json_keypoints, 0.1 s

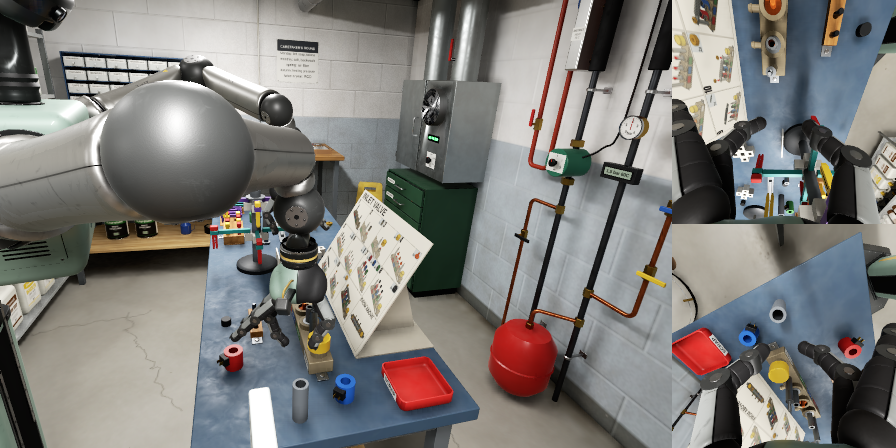R 425 -315 151, 1 0 -100, -84 54 -1, 32, tips 0 -26 145, 23 103 129, 0 24 147, -23 100 132. L 549 80 193, -1 1 -100, -97 25 1, 41, tips 0 30 145, 23 -102 129, 0 -28 147, -23 -102 129. Base. Camera 216 -822 564, 44 83 -35, 89 -46 5
{"right": {"points": [423.8, -315.2, 270.8, 446.8, -329.5, 151.0, 403.0, -301.3, 150.5], "thumb": [0.0, -25.8, 145.2], "index": [23.0, 102.6, 129.2], "middle": [0.0, 24.0, 146.6], "ring": [-23.0, 99.6, 131.9]}, "left": {"points": [550.2, 78.5, 313.0, 519.7, 87.7, 193.4, 578.8, 72.4, 192.7], "thumb": [0.0, 30.3, 145.2], "index": [23.0, -102.4, 129.4], "middle": [0.0, -28.5, 146.9], "ring": [-23.0, -102.3, 129.4]}, "base": [0.0, 0.0, 0.000]}

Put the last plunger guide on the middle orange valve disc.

{"right": {"points": [423.1, -313.4, 271.8, 446.5, -328.1, 152.1, 402.2, -299.5, 151.5], "thumb": [0.0, -25.7, 145.2], "index": [23.0, 102.5, 129.3], "middle": [0.0, 24.2, 146.7], "ring": [-23.0, 103.0, 128.6]}, "left": {"points": [549.7, 80.5, 313.4, 519.3, 89.4, 193.7, 578.3, 74.1, 193.1], "index": [23.0, -101.9, 129.4], "middle": [0.0, -28.4, 146.9], "ring": [-23.0, -102.2, 129.4]}, "base": [0.8, -7.6, 0.015]}
